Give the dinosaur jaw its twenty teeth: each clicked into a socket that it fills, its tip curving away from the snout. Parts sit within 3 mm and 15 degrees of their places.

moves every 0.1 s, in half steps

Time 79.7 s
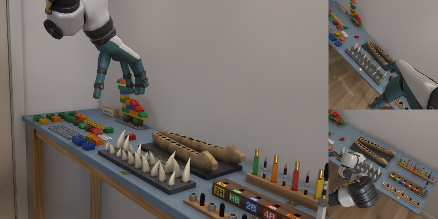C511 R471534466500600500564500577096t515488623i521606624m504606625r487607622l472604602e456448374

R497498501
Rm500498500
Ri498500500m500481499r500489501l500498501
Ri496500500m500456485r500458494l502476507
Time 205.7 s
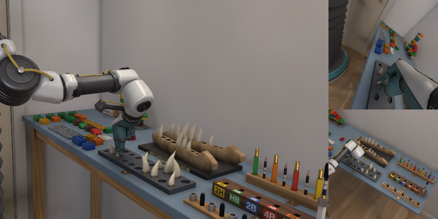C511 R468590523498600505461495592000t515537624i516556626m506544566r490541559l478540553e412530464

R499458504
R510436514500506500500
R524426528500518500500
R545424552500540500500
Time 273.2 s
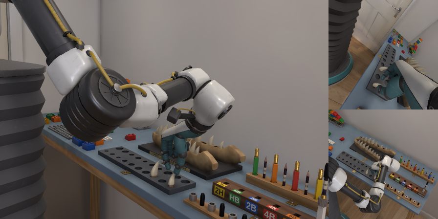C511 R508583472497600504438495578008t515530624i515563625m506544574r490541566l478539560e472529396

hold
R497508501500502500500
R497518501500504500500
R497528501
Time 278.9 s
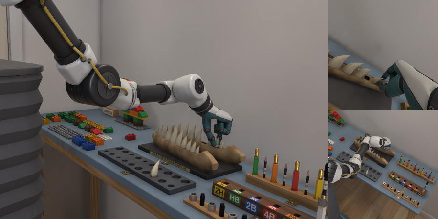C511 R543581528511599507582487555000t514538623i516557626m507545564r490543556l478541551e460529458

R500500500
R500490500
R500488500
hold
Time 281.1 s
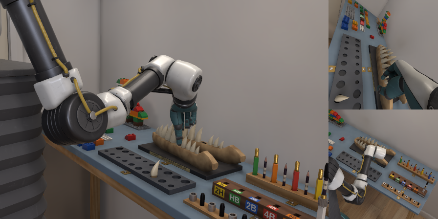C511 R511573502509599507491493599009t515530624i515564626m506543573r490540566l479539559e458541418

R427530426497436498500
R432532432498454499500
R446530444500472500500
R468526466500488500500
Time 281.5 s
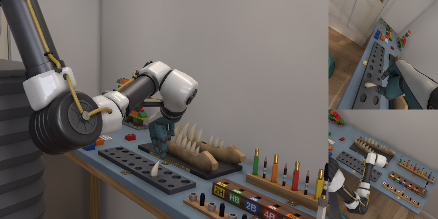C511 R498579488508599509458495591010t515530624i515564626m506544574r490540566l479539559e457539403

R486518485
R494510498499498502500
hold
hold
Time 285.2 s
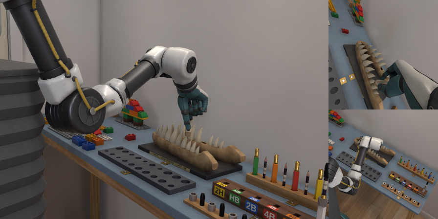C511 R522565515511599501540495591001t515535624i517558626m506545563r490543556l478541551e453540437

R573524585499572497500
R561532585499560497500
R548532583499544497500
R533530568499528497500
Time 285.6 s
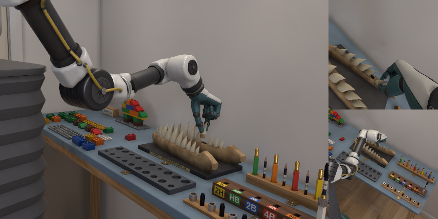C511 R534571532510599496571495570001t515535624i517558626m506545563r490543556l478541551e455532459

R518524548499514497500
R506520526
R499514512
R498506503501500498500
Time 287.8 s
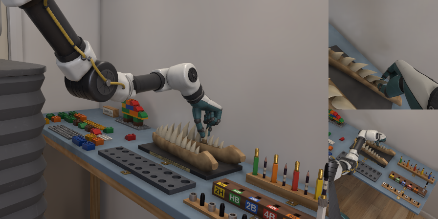C511 R536577536512599497572494569001t516535624i516558625m506545563r490543556l478541551e457527464

R497506501
hold
hold
hold
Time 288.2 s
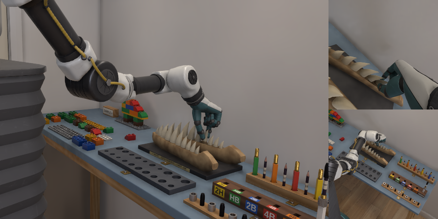C511 R536578536512599497572494569001t516535624i516558625m506545563r490543556l478541551e457527464

R496506499501510498500t501518494i503483493m500499502r500499502l500500501
R494518498501518498500t503530486i506470485
R492528497500516500500t504538480i508463478m500500501r500500501
R492532494t505537480i508463477
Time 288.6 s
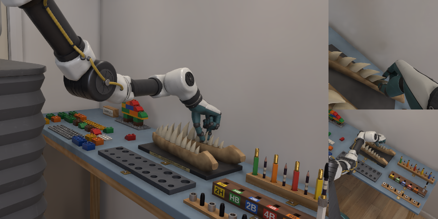C511 R536580536513599497577492563000t515537623i516557625m506544564r490542557l478541552e456527465

R488542492m500501499r500501499l500500499
R487552491
R485550490m500500499
R488546489
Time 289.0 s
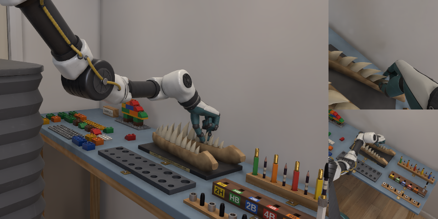C511 R535581536515599498578490562000t514540622i516559625m506545563r490543556l478541551e455527465

R494530494
R499510497
R500498500
R502488501
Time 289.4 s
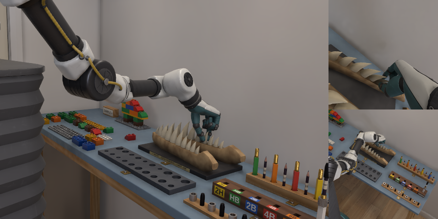C511 R536580536512599497578492562000t515539623i516559625m506545563r490543556l478541551e456527465

R500486500
hold
Rt505536479i508463478
hold
hold
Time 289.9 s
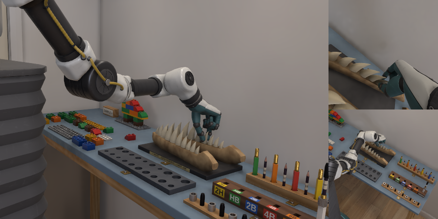C511 R536580536512599496578494563000t515538623i516558625m506545563r490543556l478541551e456527465

Rt502520492i504479492
R498486499t501500500i501500500
R497486501t500498500i499502500
R496484502t498497499i496504499
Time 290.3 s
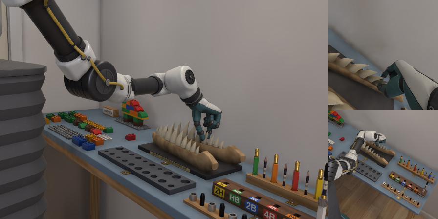C511 R536578536512599496578493562002t516535624i518560625m506545563r490543556l478541551e456527465

R496480499t499492500i498508500m500499503r500499502l500500501
R496470495i498506500m500499507r500497504l501497503
R496452481m500498507r500499503l501498505
R494438462t500493501i499505500m500500503r500497504l501499503
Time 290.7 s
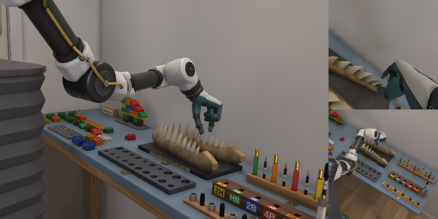C511 R536571534512599496578493562012t515528624i516566625m507543569r490541560l478539555e455528465

R482434434t499482501i499517500m500500502r500498504l501500502
R467438413t500482500i500517500m500500502l500500502
R450446399i500512500m500500504r500500502l500500502
R441452395m500500504r500500502l500500502
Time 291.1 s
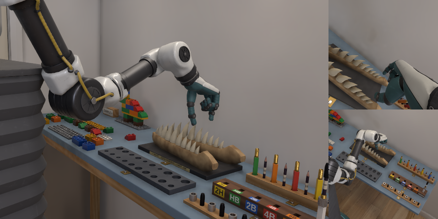C511 R529560517512599497578492562039t515510624i515584625m506543573r490539564l478539557e451536453

R435460396
R436466399r500501501l501500502
R447474411r500501501
R459482429
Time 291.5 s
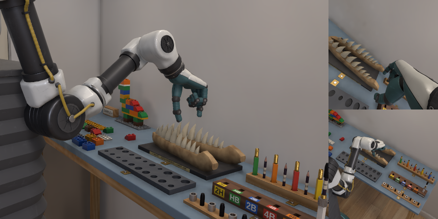C511 R518553498512599497578492563040t515509624i515584626m506543574r490540565l479539559e443543437

R473490448
R485496465
R491498484
hold
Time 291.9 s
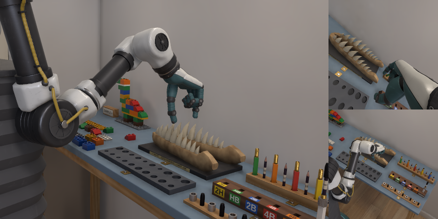C511 R515553491512599496578493563040t515509624i515584626m506543574r490540566l479539559e441545430

hold
hold
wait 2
R500498500
hold
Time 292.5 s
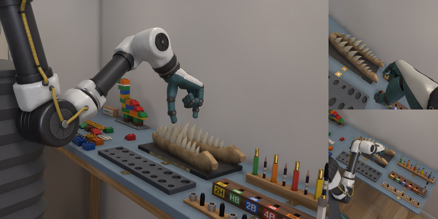C511 R515553491512599496578493563040t515509624i515584626m506543574r490540566l479539559e441545430

R499498502
hold
hold
hold
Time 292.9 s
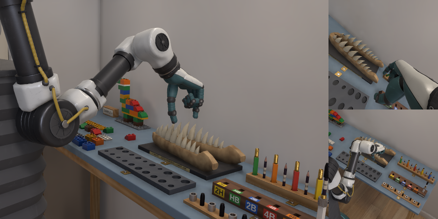C511 R515553492512599496578493563040t515509624i515584626m506543574r490540566l479539559e441545430

hold
hold
hold
hold
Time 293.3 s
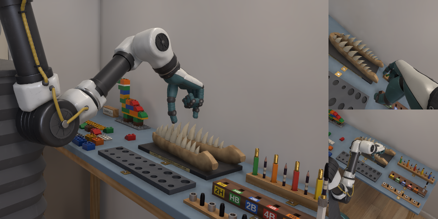C511 R515553492512599496578493563040t515509624i515584626m506543574r490540566l479539559e441545430

done
